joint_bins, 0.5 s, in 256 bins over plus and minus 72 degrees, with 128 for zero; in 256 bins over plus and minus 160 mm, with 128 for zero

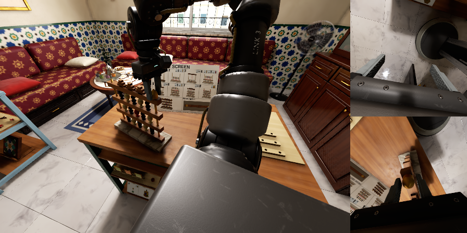R joints -6 136 28 125 -72 46 156, 353 -398 1062, 0 0 -100, 14 99 0, 36. L joints 140 8 -122 129 -42 25 130, 376 87 932, 0 0 -100, -97 -22 0, 110. Torso joints 590. Base. Head -62 40. Camera 91 -75 1296, 36 -68 -64, -88 -47 0

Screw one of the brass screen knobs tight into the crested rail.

129 129 126 128 130 128 28 84 128 128 128 128 128 128 128 255 128 128 128 128 128 128
